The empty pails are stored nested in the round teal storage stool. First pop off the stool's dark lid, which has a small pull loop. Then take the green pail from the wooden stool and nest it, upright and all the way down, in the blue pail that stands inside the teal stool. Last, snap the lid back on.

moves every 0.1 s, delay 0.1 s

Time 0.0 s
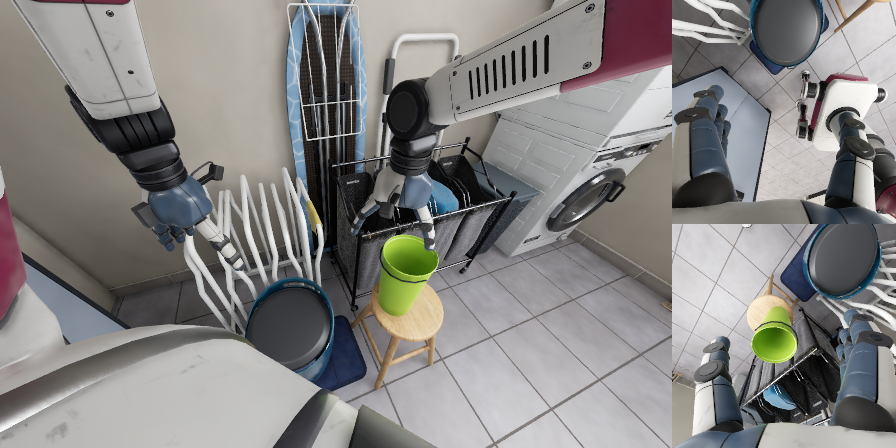C543 R530579335500600500409500542126t500425645i523574647m500574647r477574647e566488272 L441577323500600500590500457126t500576645i523426647m500426647r477426647e480464279

hold
R500503500 L500502500
R500509501e498505503 L500509501499500500500e507510506
R500517501499500501500e498510505 L501519502497500501500e513521515
R501524502498500501500e500514507 L503531505495500503500e516529524
R501527502e500515509 L504540507493500504500e514532533
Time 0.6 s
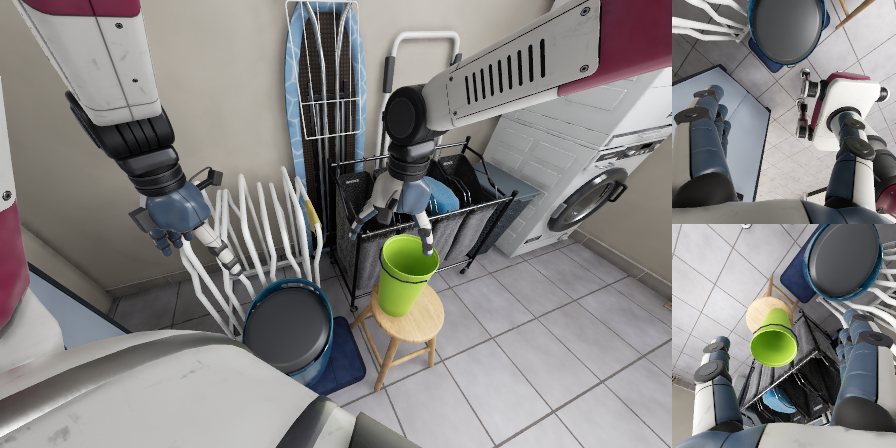C543 R529581332499600499409500542126t500425645i523574647m500574647r477574647e564487270 L440580319498600496590500457126t500576645i523426647m500426647r477426647e482467282

R500528500e501516509 L503543506492500504500e513536538
R500527500499500500500e503516509 L502542506492500503500e514537536
R500524500e504516509 L502538505493500503500e516537532
R500521500e505515508 L502536504494500503500e516537530
R500520500e505514507 L501536503493500504500e515536530
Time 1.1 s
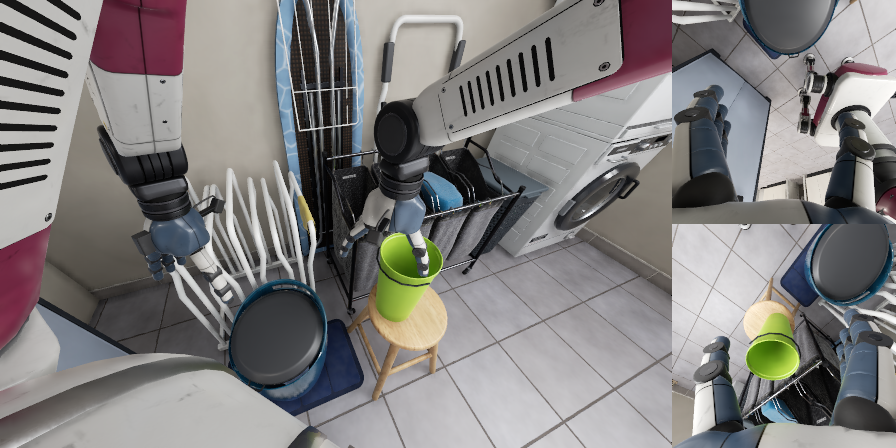C543 R523582321499600497409500542126t500425645i523574647m500574647r477574647e560482264 L436589311492598482590500457126t500576645i523426647m500426647r477426647e484473289

R500521500e505515508 L501536502493500504500e515538531
R500520501e507516508 L501534502493500503500e514536528
R500520500e515520510 L501535501493500503500e514538529
R499520498e526527515 L500536500493500504500e515541530
R500518499e529528515 L500531501493500503500e514537525
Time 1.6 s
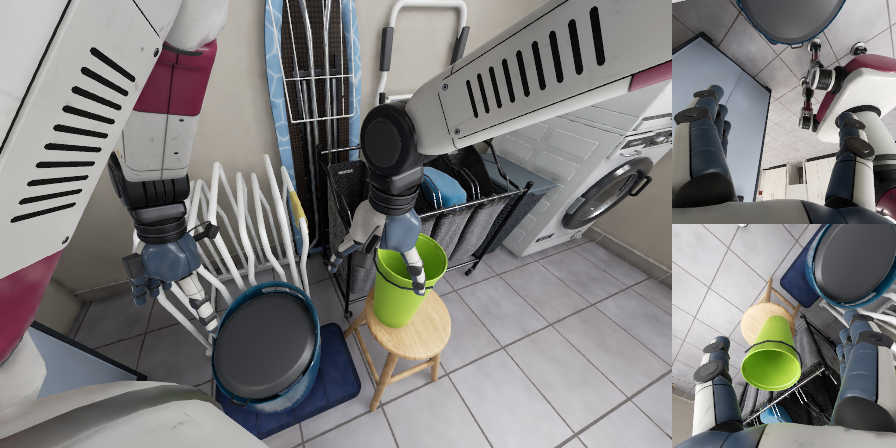C543 R518580310499600497409500542126t500425645i523574647m500574647r477574647e562479259 L431595301485594469590500457126t500576645i523426647m500426647r477426647e487481295

R500517500e531531516 L500531500493500503500e513537525
R500516499501500499500e531534517 L500531499493500503500e513538525
R500516500e528533516 L500529499494500503500e512536522
R500511500501500500500e522528512 L500520499496500502500e511528514
R499504499501500500500e513517507 L499511498498500501500
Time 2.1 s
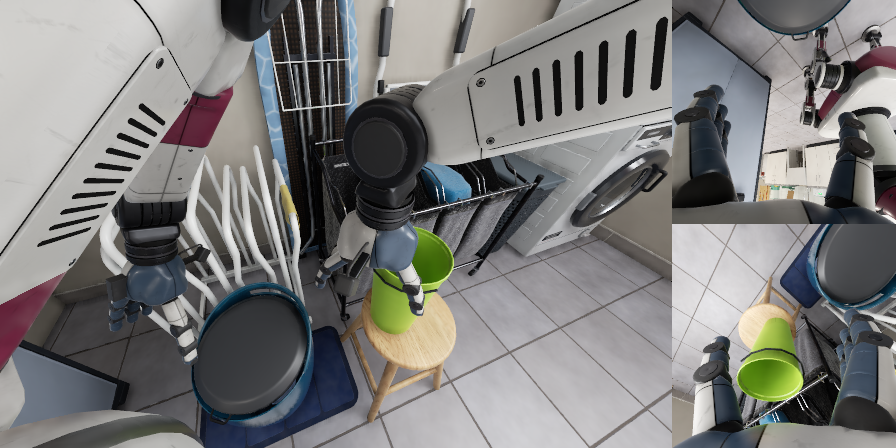C543 R514574300499600499409500542126t500425645i523574647m500574647r477574647e572482257 L426596290481589459591500458126t500576645i523426647m500426647r477426647e489485296

R500499499501500499500e506506502
hold
R499501499
hold
hold
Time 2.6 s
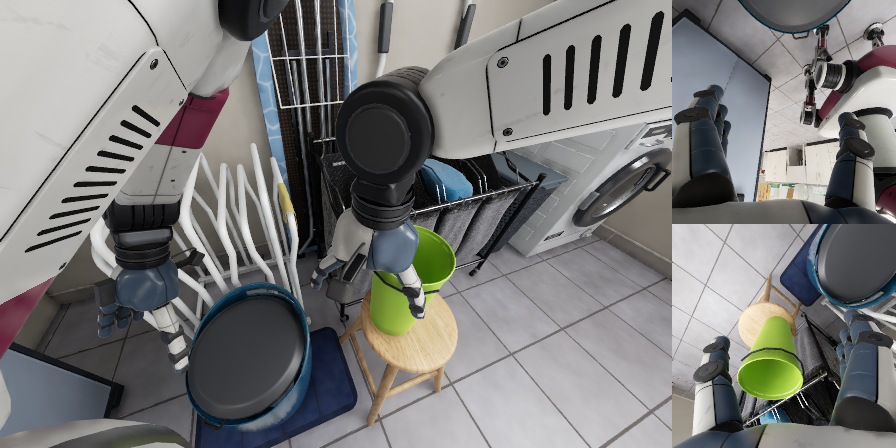C543 R513573299500600500409500542126t500425645i523574647m500574647r477574647e573482257 L426595289480589458590500457126t500576645i523426647m500426647r477426647e489485296

R494511498500496500500t500504500i500496500m500496500r500496500e502512509 L498504501500494501500t500496500i500504500m500504500r500504500
R486524496501492500500t500512500i500488500m500488500r500488500e503526519 L496510502500486501500t500488500i500512500m500512500r500512500
R478539495501488501500 L493517505500478501500t500488500i500512500m500512500r500512500
R472547493503484501500t500507500i500499500m500499500r500499500e499553532 L491520505500473502500t500493500i500501500m500501500r500501500
R469550491504482502500t500507502i500498501m500498501r500498501e496556531 L490520504500470503500t500492502i500502501m500502501r500502501
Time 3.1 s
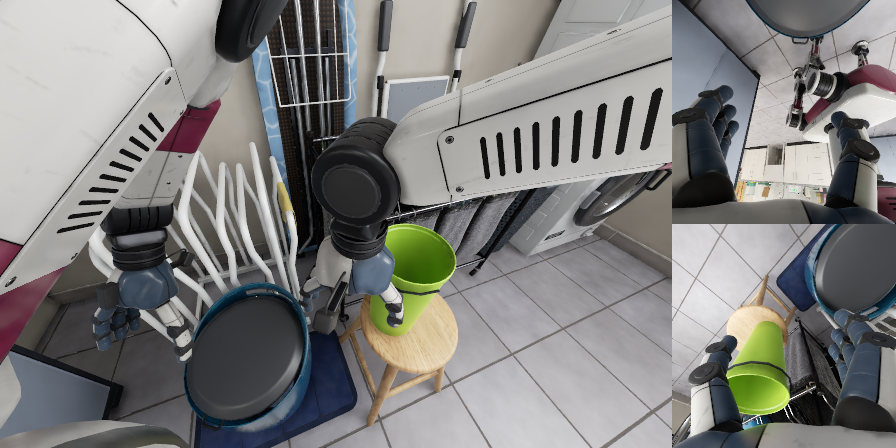C543 R505586296500600502403499526110t500436645i523563647m500563647r477563647e572496267 L423601290491589454599502485110t500564645i523437647m500437647r477437647e482491306

R470553492504482504500t500498500i500497500m500497500r500497500e487543523 L490522505500469504500t500502500i500503500m500503500r500503500
R470553492504481504500t500500499i500497499m500497499r500497499e479532517 L490522506500470504500t500500499i500504499m500504499r500504499
R469552491505481505500t500501498i500498499m500498499r500498499e478532515 L490521505499470504500t500499498i500503499m500503499r500503499
R470552491506482507500t500507500i500498500m500498500r500498500e479533513 L491521504499470504500t500491501i500503501m500503501r500503501
R470553491506482508500t500522502i500490502m500490502r500490502e482538511 L490522504499470505500t500476502i500511502m500511502r500511502
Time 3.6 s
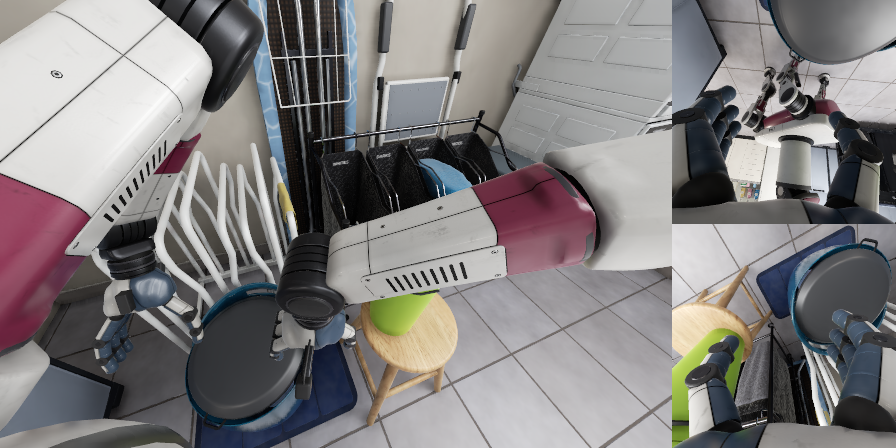C542 R488614292490599509401491493106t500438645i523561647m500561647r477561647e562516276 L419612293511588453591509540105t500562645i523440647m500440647r477440647e467503320

R470552491506483508500t500502500i500498500m500498500r500498500e489551509 L490521504498470505500t500499500i500502500m500502500r500502500
R470552491506483509500t500511501i500493501m500493501r500493501e497565506 L491520504498470505500t500491501i500506500m500506500r500506500
R471553492507484510500t500490498i500504499m500504499r500504499e503574500 L491521504498470505500t500511498i500494499m500494499r500494499
R472552493508485510500i500504499m500504499r500504499e501569495 L491521505498470505500i500495499m500495499r500495499
R477543493507488509500e502559491 L491521504498470506500
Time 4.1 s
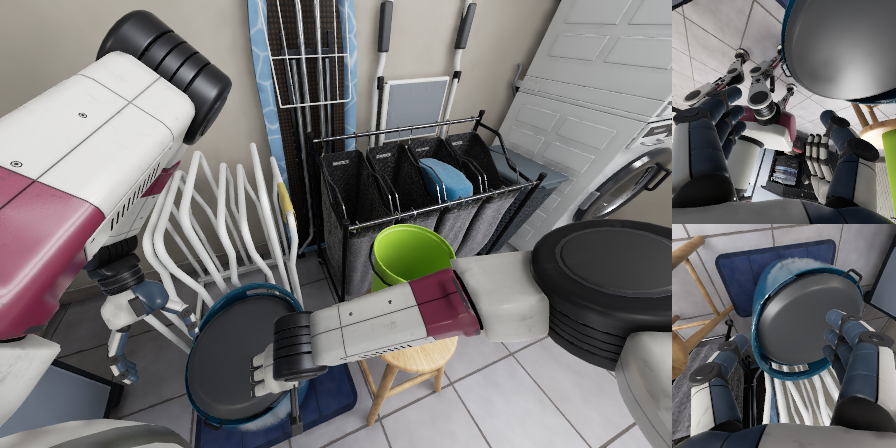C543 R472641288471595514410478463097t500443646i523558647m500558647r477558647e559548278 L414623295528588461556519581098t500558646i523442647m500442647r477442647e453515328

R483531495505491507500e502544490 L491521504497470506500
R493517498503496504500 L491521504497470506500
R498506499 L490521503498470505500
L491521503498470505500
L492521504498470506500
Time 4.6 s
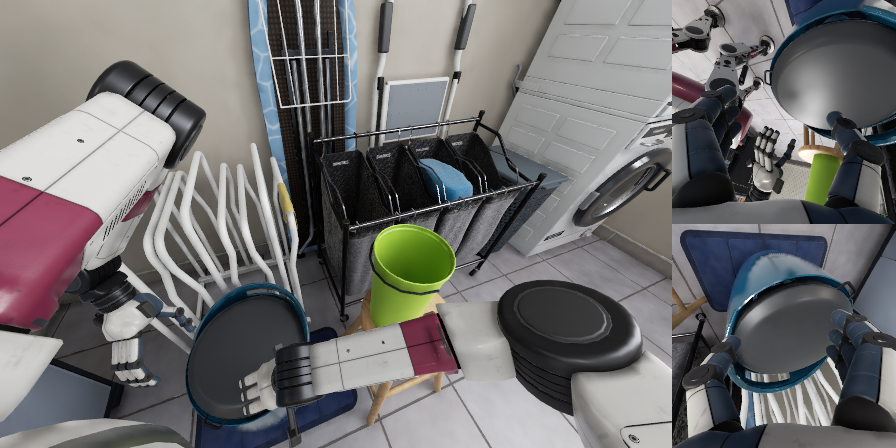C542 R467649287464592516415474455104t500438645i523560647m500560647r477560647e560560276 L410634298537589473508526596104t500561645i523440647m500440647r477440647e442523330

L491521504498470506500e480515501
L491521503499470506500e480515500
L491522503499470506500e479513499
L492521504500471505500e479511498
L493517503500476504500
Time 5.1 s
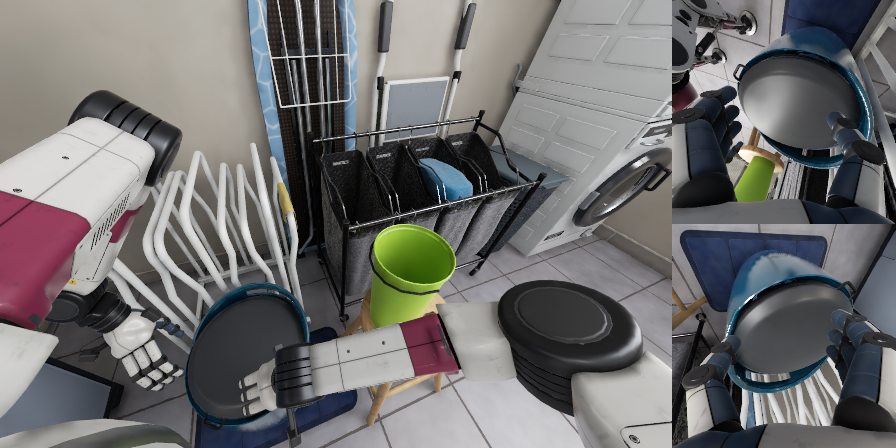C543 R467649287464592516415474455104t500438645i523560647m500560647r477560647e560560276 L405646300538592492450527582104t500561645i523440647m500440647r477440647e428532330

L495512502500483503500
L497507501500491502500
hold
L500500500
hold
hold
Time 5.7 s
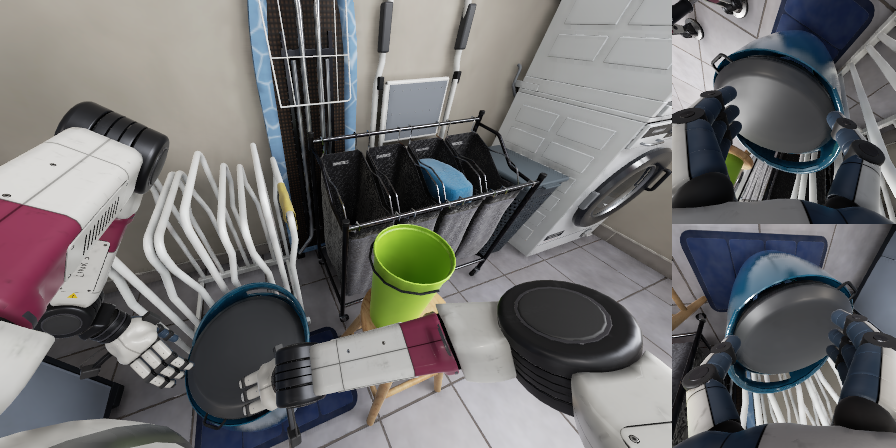C543 R467649287464592516415474455104t500438645i523560647m500560647r477560647e560560276 L404649301536593498436526573104t500561645i523440647m500440647r477438647e425533330

Lr500496500
hold
hold
hold
hold
hold
hold
hold
hold
Rr500504500
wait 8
Re504508497
Re510522492
Re513533486
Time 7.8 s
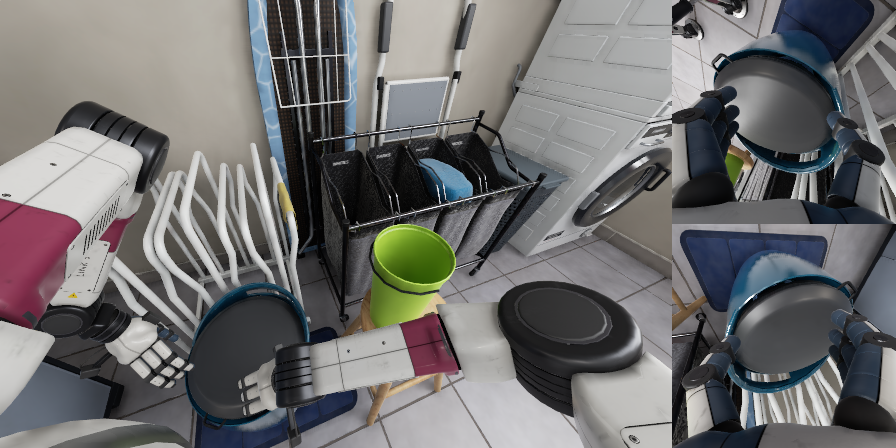C542 R468649287464592516415474455104t500438645i523560647m500560647r477564647e562564274 L404649301536593498436526573104t500562645i523440647m500440647r477436647e425533330

Re512536483
Re509536481
R500504500e506534481 L500503500
R500516501e501527484 L500515500
R499527501e496519489 L500527500
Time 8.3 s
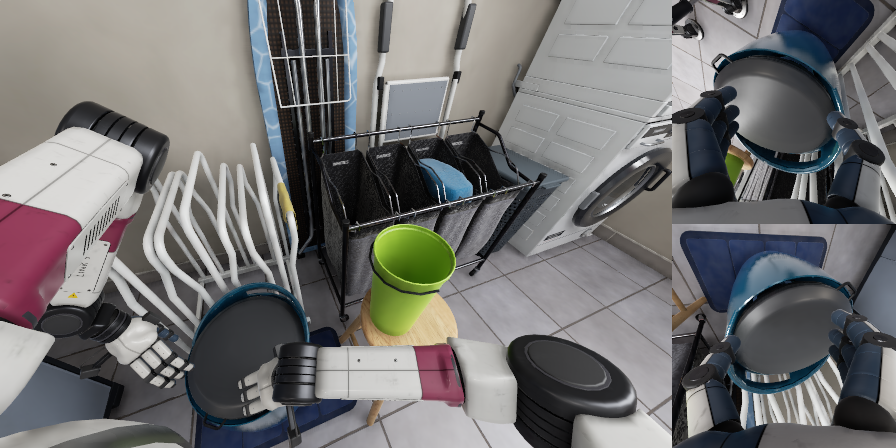C543 R467650287464592515415474455104t500438645i523560647m500560647r477564647e565581265 L404650301535593498436526573104t500562645i523440647m500440647r477436647e424535330

R499532501e494515491 L500532501
R499532500e494514492 L500532501
R499531500e493513492 L501530500
R498527501e492511493 L502526499
R495516500e491507495 L505516498
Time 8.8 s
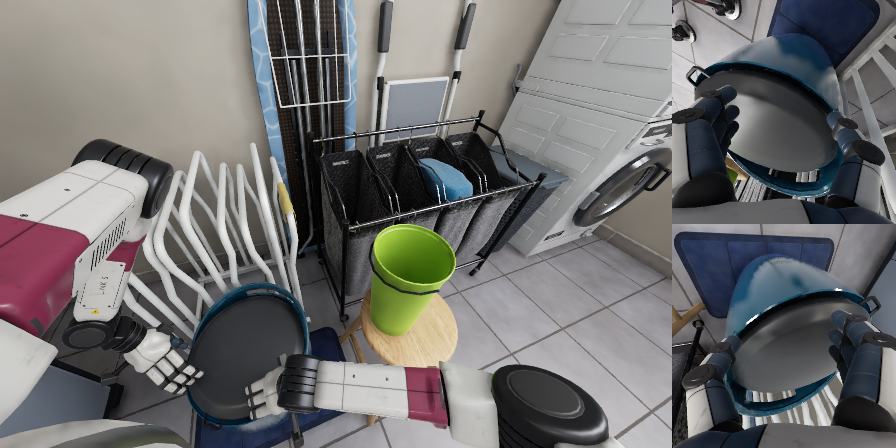C543 R467667287464592515415474455104t500438645i523560647m500560647r477564647e561588261 L404667301536593498437526573104t500562645i523440647m500440647r477436647e421548328

R491506500e490504498 L508506496
R488500500 L510501495
R486500500500499501500 L512500496
R485499501e489504498 L513501496
R484499501e489506495 L514501496
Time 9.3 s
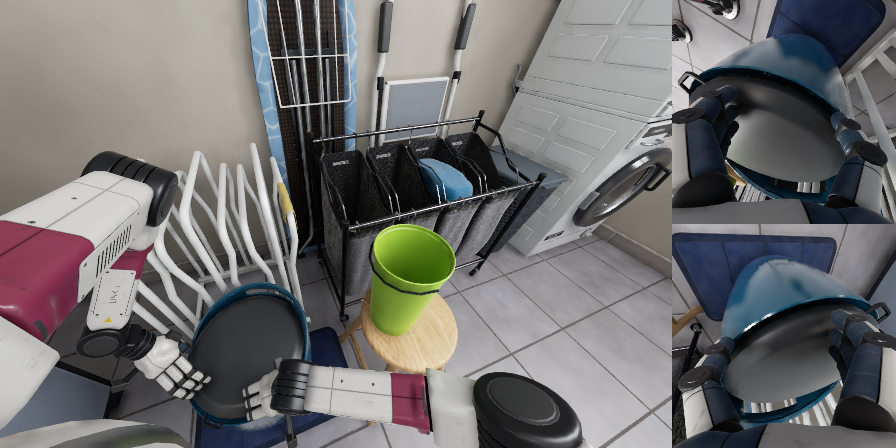C542 R463670287466593516414475456114t500428642i523560647m500560647r477564647e556590260 L408669299534594499436525572111t500568643i523440647m500440647r477436647e422549328

R483499501e488505497 L515501496
R487501501e490502499 L515501496
L514500498
R491500501
hold
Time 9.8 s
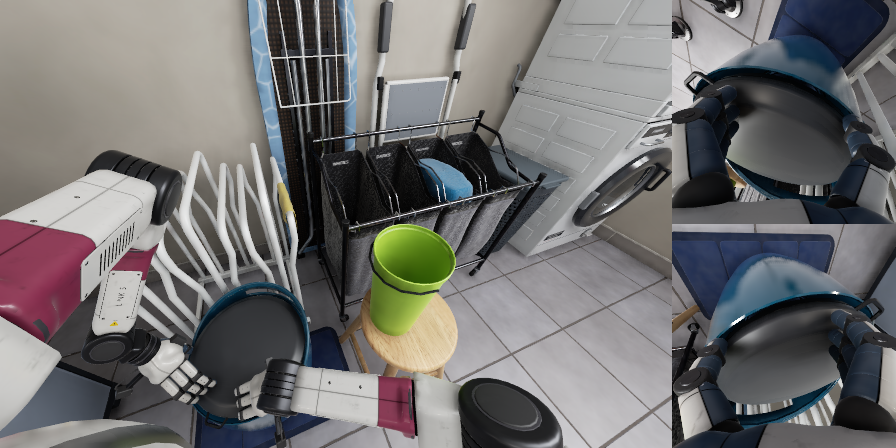C542 R459669287466593516413476457119t500423640i523560647m500560646r477564647e553592260 L411669297534594499434524571122t500579639i523440647m500440647r477436647e424549329

hold
R493499501
R493496501 L509497501
R493493501 L509493501
R493489500 L508490501
R493486499 L507489500
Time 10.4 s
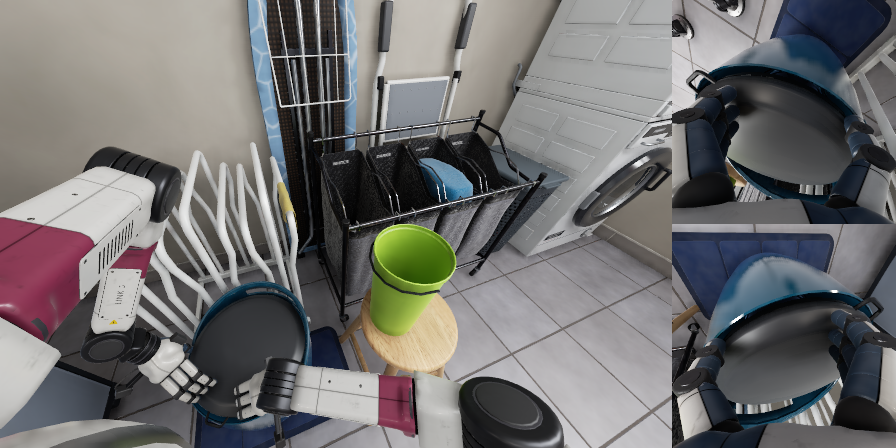C543 R459668287466593516413475457121t500422640i523560647m500560646r477564647e553591260 L411667297534594499434525571123t500580639i523440647m500440647r477436647e424546329

R493485497 L505489498504504498500
R494483495 L503487495507503497500
R495481494e504495503 L501486493509503497500
R497481494e505496503 L501487493509503497500m500502500e489498497
R499483493501497501500 L504488492509503497500t500484505m500503501e491500498
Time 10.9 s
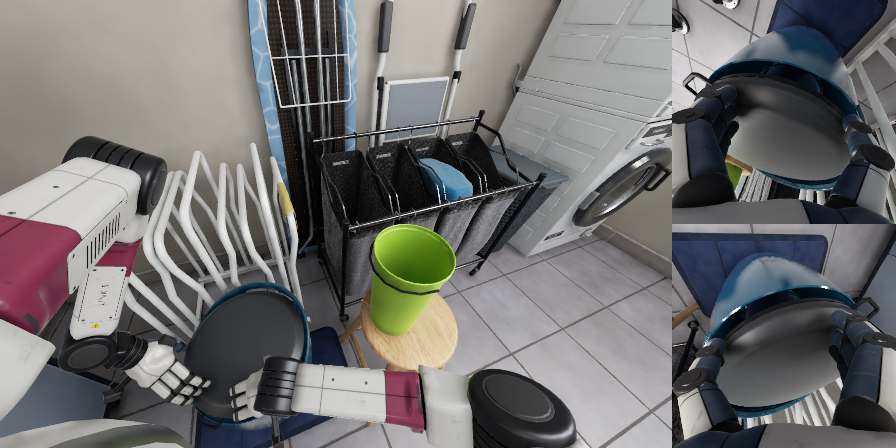C543 R459661285465592516414474457120t500422640i523560647m500560646r477564647e555589261 L410662296536593507435520573122t500578640i523440647m500438646r477436647e420543328

R500485493 L508490492508503498500m500505501
R504488492500498500500 L513493490506503498500
R508492492499500500500 L518496489t500486504
R511495491497501499500 L522498488502502499500
R513496492497502499500 L523498489
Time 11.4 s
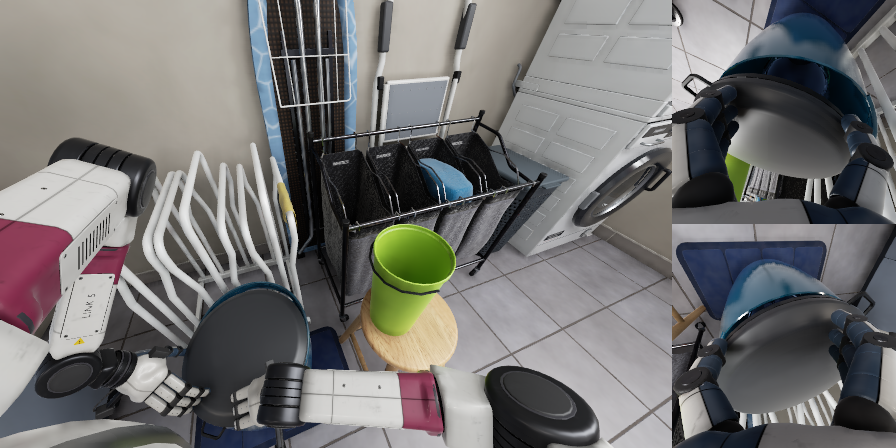C543 R465657281467593514412475459119t500423641i523560647m500560646r477564647e561587262 L415658290538591514435515575122t500577640i523440647m500438646r477436647e416544327

R514496492496502499500e512500497 L524499488
R513497492496502499500 L524499488502503500500
R512498492497501499500 L522500490e509509501
R510500492 L519502491502502499500e508511501
R507504494 L516506493
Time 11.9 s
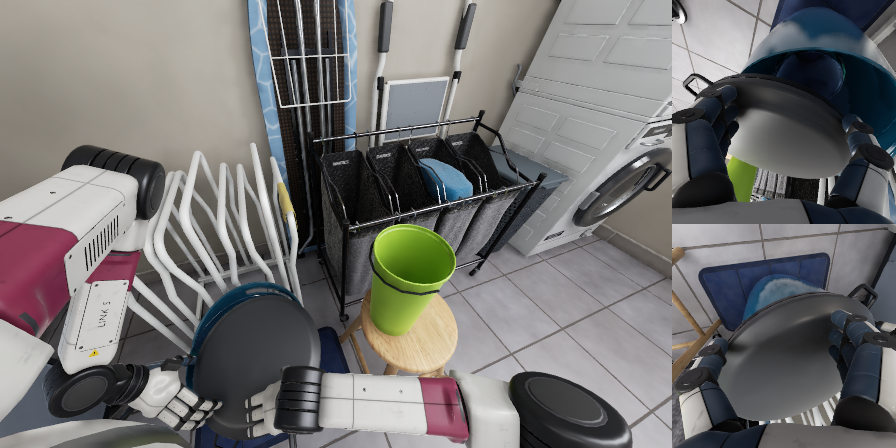C543 R473657277469595511410475466115t500427642i523560647m500560646r477564647e568588260 L425658285539591515436515575118t500577640i523440647m500441647r477436647e419547327

R503508497 L510510496
R502512500 L502513499
R501512500500500500500 L500512499
R501508500 L500507500
hold
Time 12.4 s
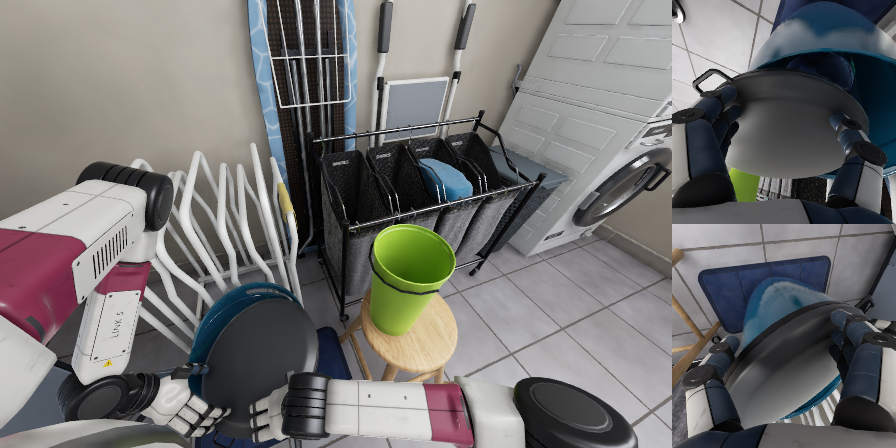C542 R473661276468594511410474465108t500437645i523560647m500563646r477564647e569589259 L427663284539591517437513576105t500565644i523440647m500442647r477436647e419552327

hold
hold
R501501499
R502499499
R502497499500501499500 Lm500502501
R503496499500501501500 L500504500
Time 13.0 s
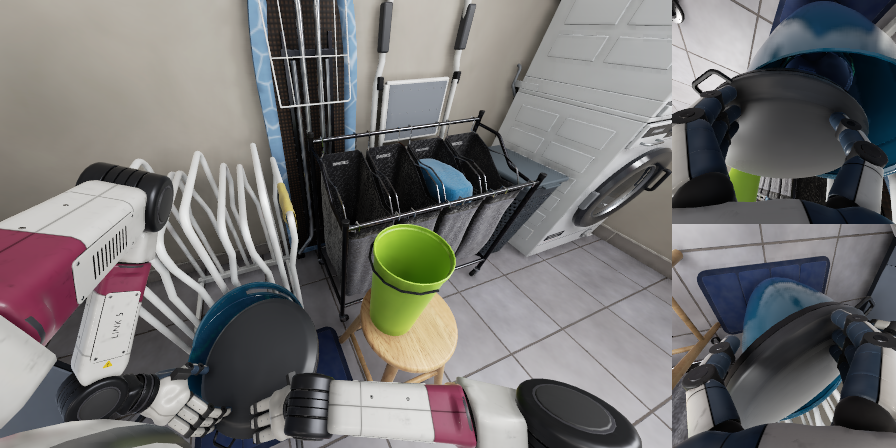C542 R474660276468594510410473465109t500437645i523560647m500564646r477564647e570589259 L427662284539590517437513576105t500565644i523440647m500442646r477436647e419552327

R504496499501503506500e514505490
R505497498501505509500e520509484
R503498498501504507500
hold
hold
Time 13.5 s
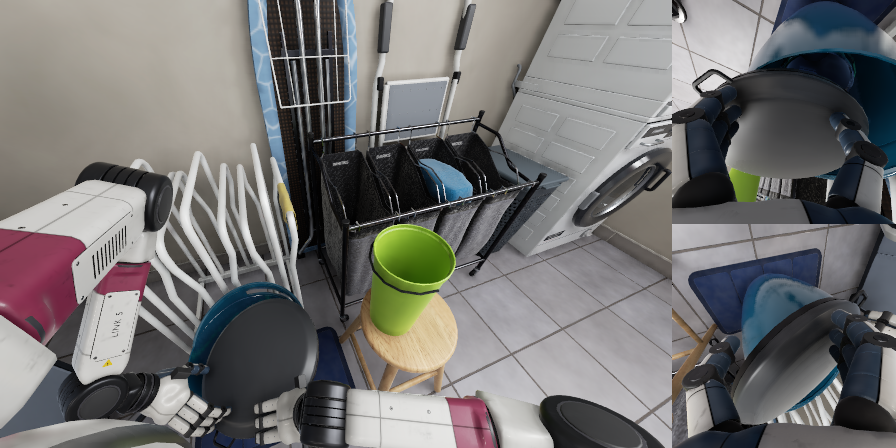C542 R475659275459590514411465470106t500437645i523560647m500561646r477564647e576591254 L427663284540590516437514576105t500565644i523440647m500442647r477436647e419552327

R502501501500503507500t500505500i500496500m500495500r500496500
R504502503501506513500t500513500i500488500m500488500r500488500
R505502503502507515500m500488500r500488500
R504501503502507516500i500495500m500495500r500488500
R504501503502507516500i500497500m500496500r500495500
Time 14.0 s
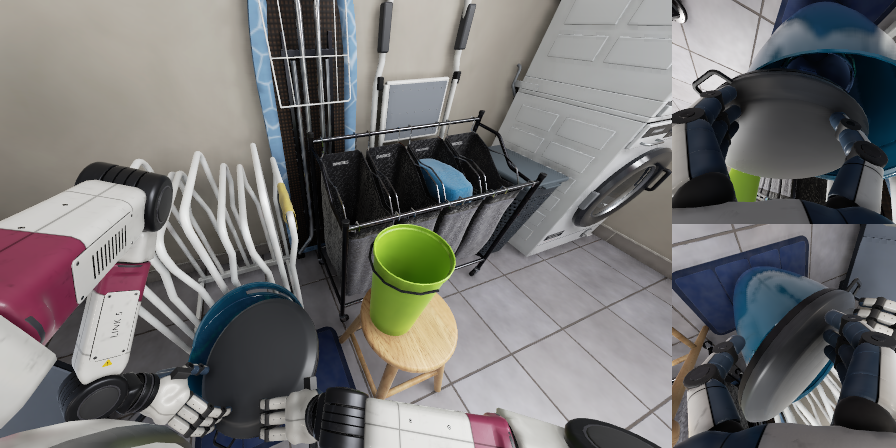C542 R476659276446582519417450476085t500447645i523550647m500550646r477554647e585595246 L427663284540590516437514576105t500565644i523440647m500442647r477436647e419552327

R504502502502507516500t500499500i500499500m500499500r500499500
R504502503502507516500t500502501i500493500m500493500r500496500
R504502503502508516500t500499500i500499500m500499500r500498500
R503502503501508516500t500505500i500497500m500496500r500496500
R502502504501507516500t500502500i500502500m500502500r500499500e503515469
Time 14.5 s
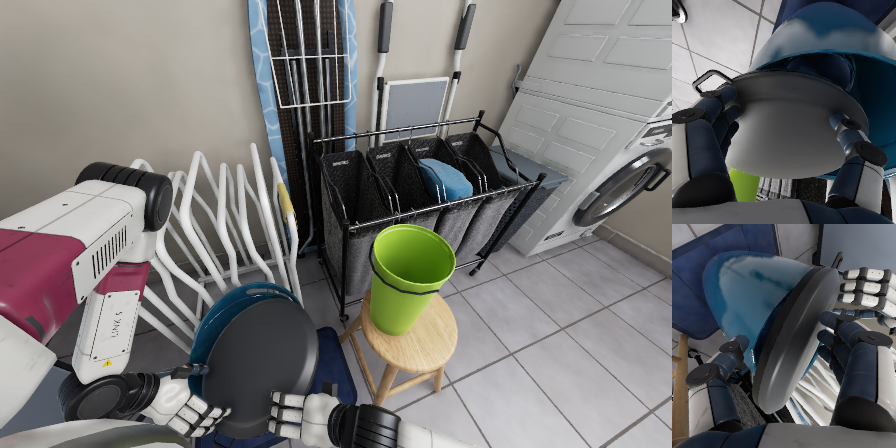C542 R478659278428563529431429485080t500449645i523546647m500546647r477548647e591602231 L427663284540590516437514576105t500565644i523440647m500442647r477436647e419552327

R502503505502507516500t500501500e500516469
R501503504502508516500e497514473
R501502505502508515500e496511479
R499502506502507515500e494509486
R499503506502507516500
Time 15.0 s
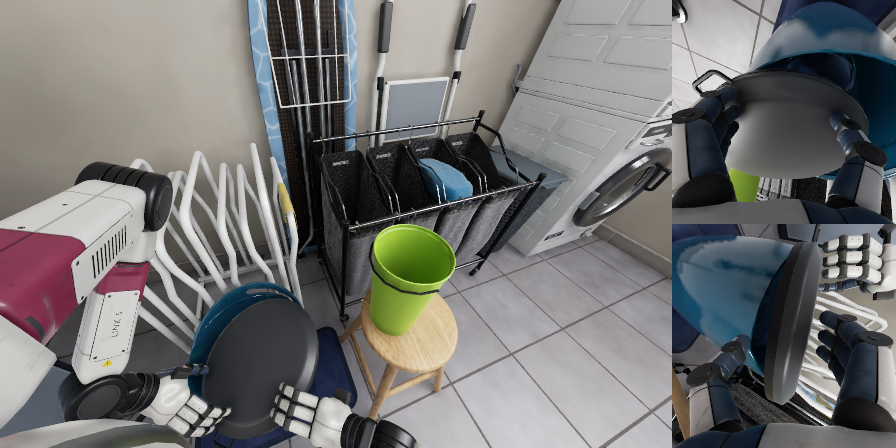C542 R478660280418540540452413490080t500450645i523548647m500548647r477547647e590608220 L427663284540590516437514576105t500565644i523440647m500442647r477436647e419552327

R498503508502508516500
R497502508502508515500
R497502507501507514500
R499502504501504509500
R500501502501502504500
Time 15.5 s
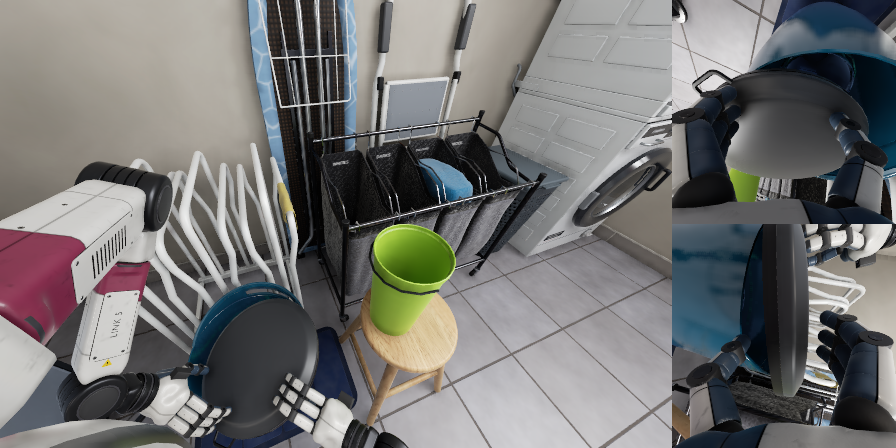C542 R477660284416516552476403492080t500450645i523548647m500548647r477547647e585610220 L427663284540590516437514576105t500565644i523440647m500442647r477436647e419552327

hold
hold
Rt500504500i500496500m500496500r500496500
Rt500505500i500495500m500495500r500495500
Rm500495500r500495500
Ri500495500m500495500r500495500
